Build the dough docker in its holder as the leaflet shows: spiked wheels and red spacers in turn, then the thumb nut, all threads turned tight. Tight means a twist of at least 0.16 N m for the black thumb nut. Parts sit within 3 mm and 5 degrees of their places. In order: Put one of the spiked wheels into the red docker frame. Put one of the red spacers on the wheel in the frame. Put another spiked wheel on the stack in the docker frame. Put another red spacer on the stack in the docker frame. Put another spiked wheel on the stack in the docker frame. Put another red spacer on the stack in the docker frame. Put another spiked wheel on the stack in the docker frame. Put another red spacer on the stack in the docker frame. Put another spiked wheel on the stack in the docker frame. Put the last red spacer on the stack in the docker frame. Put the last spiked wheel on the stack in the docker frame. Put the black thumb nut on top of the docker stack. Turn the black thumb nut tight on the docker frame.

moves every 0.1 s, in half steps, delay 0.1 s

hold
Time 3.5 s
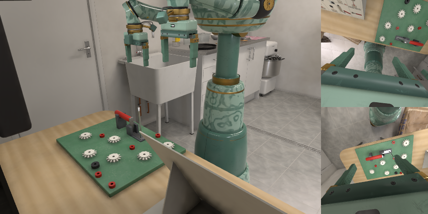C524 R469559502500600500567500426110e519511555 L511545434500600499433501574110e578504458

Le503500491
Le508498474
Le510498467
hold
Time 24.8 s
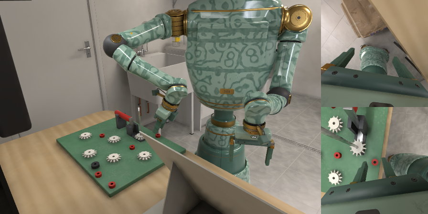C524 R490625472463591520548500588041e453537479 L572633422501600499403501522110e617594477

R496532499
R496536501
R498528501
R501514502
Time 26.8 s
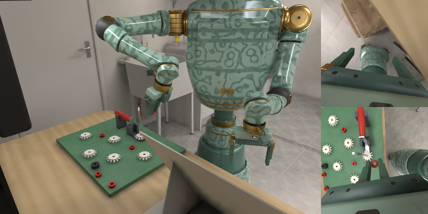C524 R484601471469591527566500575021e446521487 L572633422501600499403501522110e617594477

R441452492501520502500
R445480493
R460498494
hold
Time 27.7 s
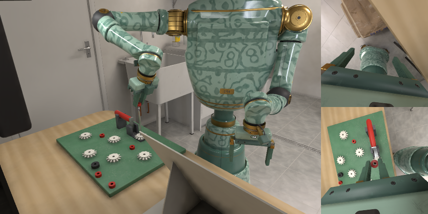C524 R471593469472591531574500567021e440515498 L572633422501600499403501522110e617594477

R500512500
R500516500
R501524502
R501532502
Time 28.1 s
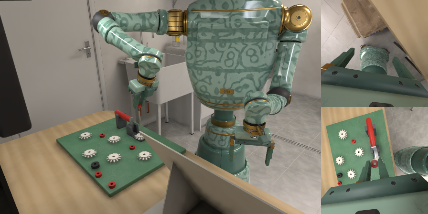C524 R471596469472591531574500567021e440516498 L572633422501600499403501522110e617594477

R501550502
R502566499
R502578499
R500580500499500498500
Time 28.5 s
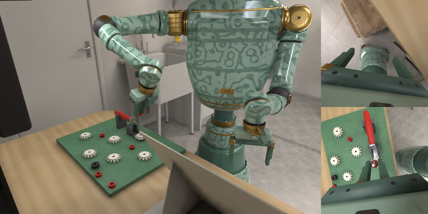C524 R471606469471590532574500567021e442522495 L572633422501600499403501522110e617594477

R501576502
R503570501
R503552501
R500532500497500499513
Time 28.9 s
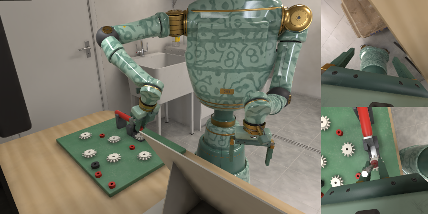C524 R471623469471590532574500567021e444531491 L572633422501600499403501522110e617594477

R500514500
hold
hold
hold
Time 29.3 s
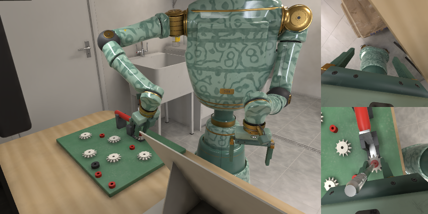C524 R471627469472591531574500567034e445534491 L572633422501600499403501522110e617594477

R501500502
hold
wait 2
R507486489
R516474473500498500504
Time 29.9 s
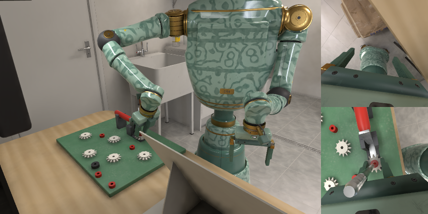C524 R472627469472591531574500567034e445533490 L572633422501600499403501522110e617594477

R521466451501494502500
R521468432501490502522
R517480418500486500500
R511494412500482500513
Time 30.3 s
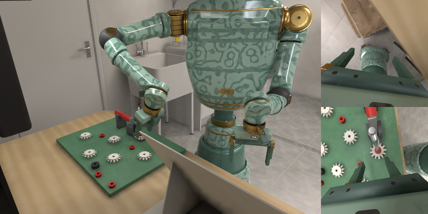C524 R475621457470591530571500571057e448531484 L572633422501600499403501522110e617594477

R507510413500484500500
R506520418500486500500
R505520433500490500500
R504516454
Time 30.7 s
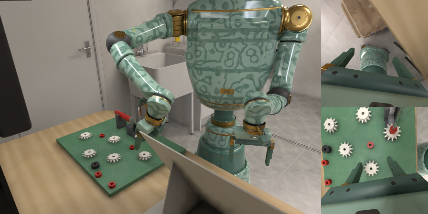C524 R477623439467590527563499578070e457534473 L572633422501600499403501522110e617594477

R501508477498498501500
hold
hold
hold
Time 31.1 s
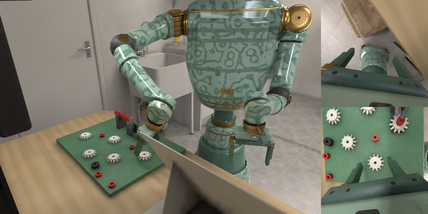C524 R477625435467590527562500579070e461536470 L572633422501600499403501522110e617594477

R499518503
R499534503498500501500
R499536503
R498528501
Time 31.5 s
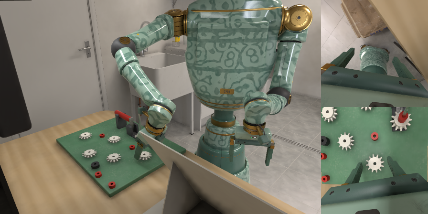C524 R476629435466590526562500579070e462538470 L572633422501600499403501522110e617594477

R500516500
hold
hold
R501502502500500500482
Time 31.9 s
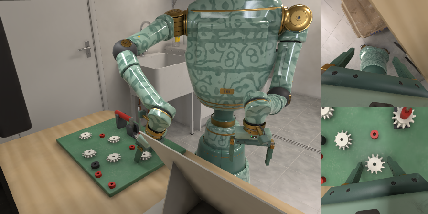C524 R476632435466590526561500579070e463541470 L572633422501600499403501522110e617594477

hold
hold
hold
R501500502
R501484502498500501496e493484498
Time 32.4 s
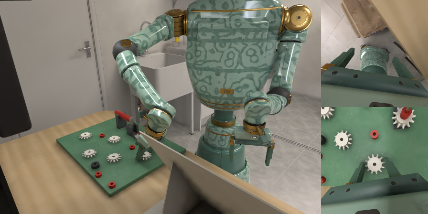C524 R476632435466590526561500579055e463541470 L572633422501600499403501522110e617594477

R500464506e484468503
R496438514500504500500
R496420525502506499500
R495412535502508499500
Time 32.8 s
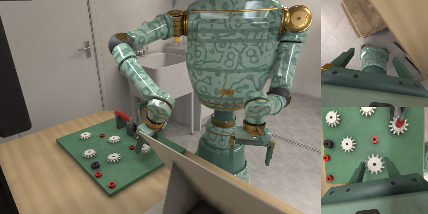C524 R476623437467591526562501578055e460535471 L572633422501600499403501522110e617595477

R493408542500510500500
R491410549503512501500
R490414558503514501500
R489422567503514501500
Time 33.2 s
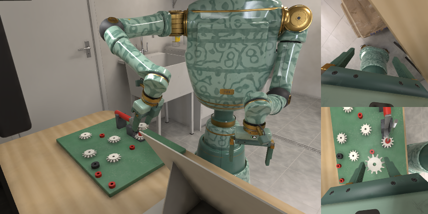C524 R475604446469591527568501574055e452522478 L572633422501600499403501522110e617595477

R487436576502512499500
R487460582502510499500
R487484580503508501500
R489500563
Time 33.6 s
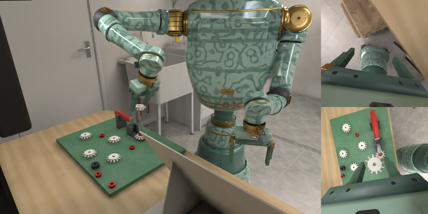C524 R472593462471591529573501568055e443514492 L572633422501600499403501522110e617595477

R494506540
R498504520
hold
hold
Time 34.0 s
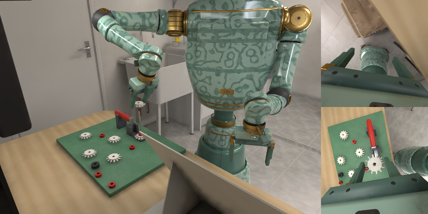C524 R471594470471591531574501567055e440514498 L572633422501600499403501522110e617595477

hold
R500502500
R499506498
R499510498
R500514500
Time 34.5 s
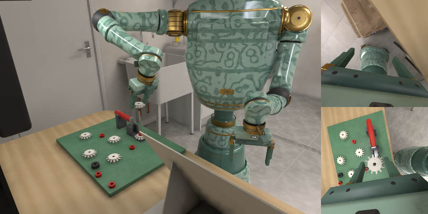C524 R471594469471591531574501567055e440515498 L572633422501600499403501522110e617595477

R501522502
R500532500
R500548500
R500562500499500498500
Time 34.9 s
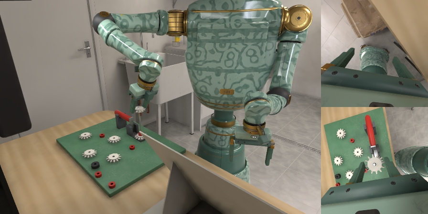C524 R471602469471590531574501567055e441519496 L572633422501600499403501522110e617595477

R501570502
R503574501
R503570501
R502562499
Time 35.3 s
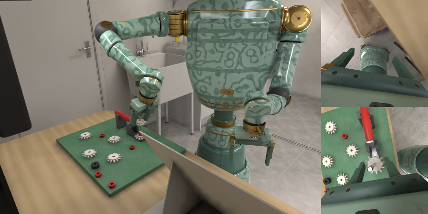C524 R471616470471590532574500567055e442525493 L572633422501600499403501522110e617595477

R500546500
R501530502500500500510
R501514502500500500509
hold
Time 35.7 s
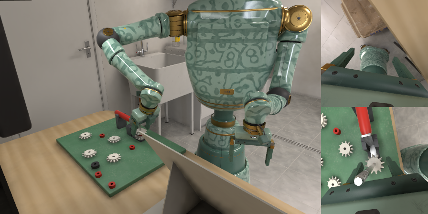C524 R471625470471590532574500567065e444532491 L572633422501600499403501522110e617595477

hold
hold
hold
R507476489
R510454473500498500500
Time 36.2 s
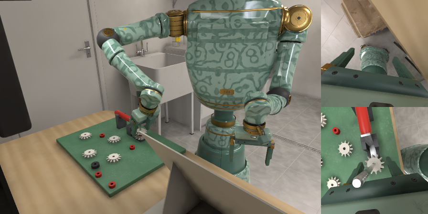C524 R471623469471591531574500567064e444531490 L572633422501600499403501522110e617595477

R508440447500486500500
R499442422500474500497
R487458403500458500500
R477478394500446500494
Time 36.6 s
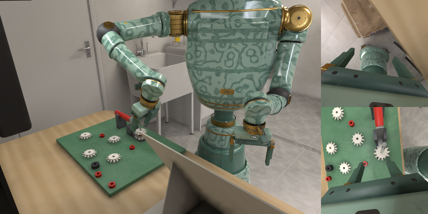C524 R472613456468591527565500576061e446526486 L572633422501600499403501522110e617595477

R470492392501440502500
R467502395499436503493
R468510397498434501500
R468516399500434500494e516520484
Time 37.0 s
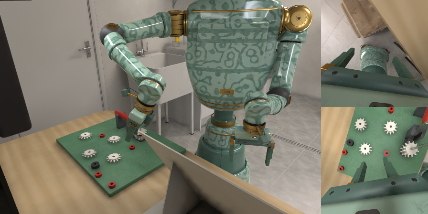C524 R465612434459591511525500597048e451527480 L572633422501600499403501522110e617595477

R468522399498436501500e519522481
R469528394498436501500
R470538398498444501500
R470542405497454499500
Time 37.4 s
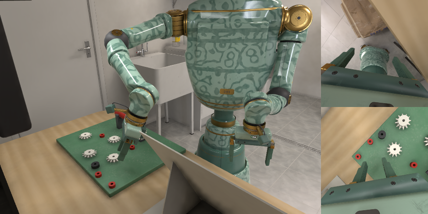C524 R458617411459591492479499598042e455533475 L572633422501600499403501522110e617594477

R476536422497472499500
R483526442496488501497
R492514469
hold
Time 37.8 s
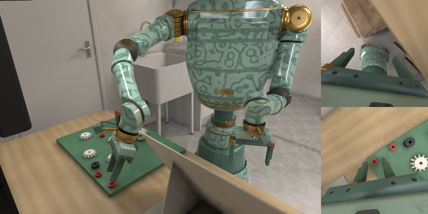C524 R453624396461591485463500593039e464541469 L572633422501600499403501522110e617594477

hold
hold
hold
hold
R499512503
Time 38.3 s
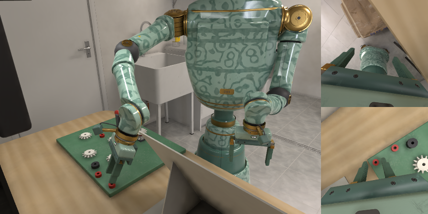C524 R453624396461591484463501593039e465541468 L572633422501600499403501522110e617594477

R497524503
R498530501502502499500
R500530500
R501526502
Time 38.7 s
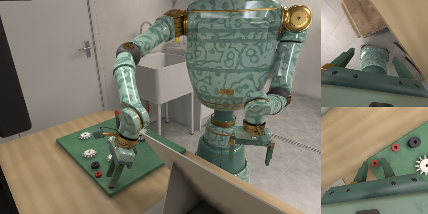C524 R453629396461591485464500593039e469545467 L572633422501600499403501522110e617594477

R500516500498500501478
R500508500
hold
hold
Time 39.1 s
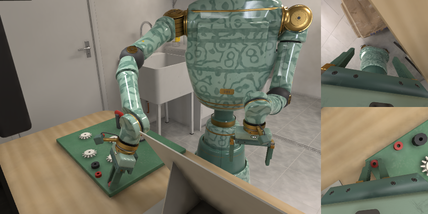C524 R453632396461591484464501593021e470547467 L572633422501600499403501522110e617594477

R499500504
R501484508502500499495
R503462514
R507438534500508500500e450450521
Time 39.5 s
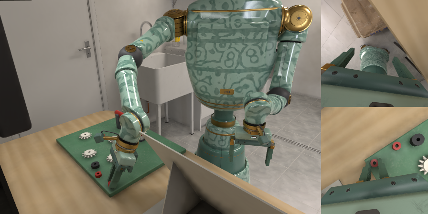C524 R453630397461591485464500593020e468546467 L572633422501600499403501522110e617594477

R513426559500518500500e441438530
R516428581500532500500
R520436590502546499500
R522444596502554499500
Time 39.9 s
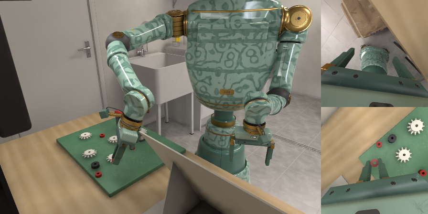C524 R456615410459591490480502598020e457535474 L572633422501600499403501522110e616595477

R522448596503558501500
R521450594503562501500
R521452594504562499500e482454521
R523452594504560499500e485450520
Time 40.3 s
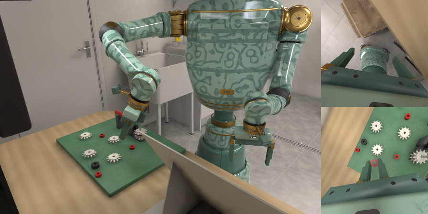C524 R461605430459591508522501598020e450526480 L572633422501600499403501522110e616595477

R523450594503560501500
R525454599503560501500
R527460605502556499500
R527472605502544499500
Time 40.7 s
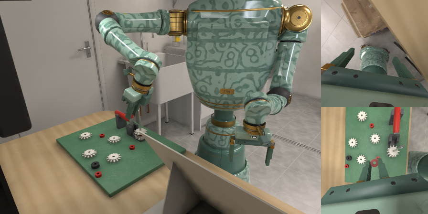C524 R467595450466591524560501580020e446516487 L572633422501600499403501522110e617594477

R524486597502530499500
R518498574502516499500
R511506547e491512522
R506506523e494512513
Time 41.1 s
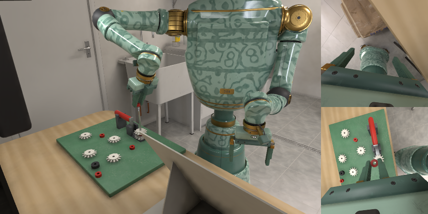C524 R471593469472591531574500567020e441514498 L572633422501600499403501522110e617594477

R503502508502502499500
hold
hold
R502502499
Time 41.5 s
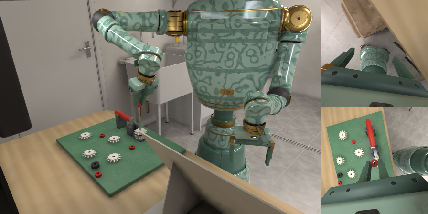C524 R472594469472591532574500567020e440515498 L572633422501600499403501522110e617595477

R501506497
R501512497
R501516497
R500526500
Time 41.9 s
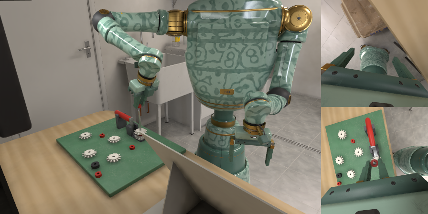C524 R472596469472591532575500567020e441515497 L572633422501600499403501522110e617595477

R501538502
R500558500
R500574500
R500580500
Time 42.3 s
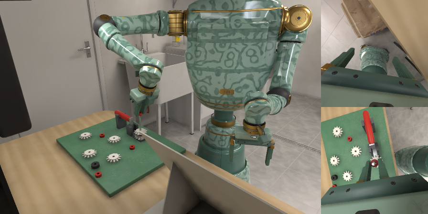C524 R472606469472590532575500567020e442520495 L572633422501600499403501522110e617595477

R500576500
R501560502
R501538502497498499514
R500518500
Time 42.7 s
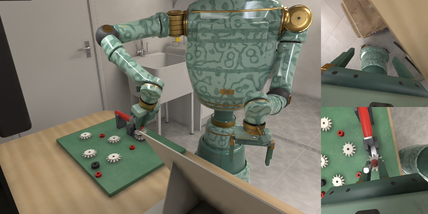C524 R471621469472590532574500567020e444530491 L572633422501600499403501522110e617595477

hold
hold
hold
hold
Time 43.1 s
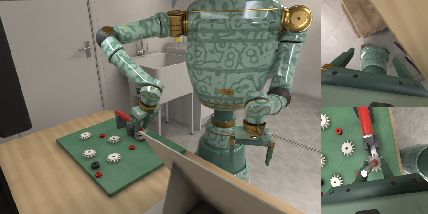C524 R471622469472591531574500567034e444530491 L572633422501600499403501522110e617595477

R511482488
R518464473
R514452447501488502500
R499452427501476502512
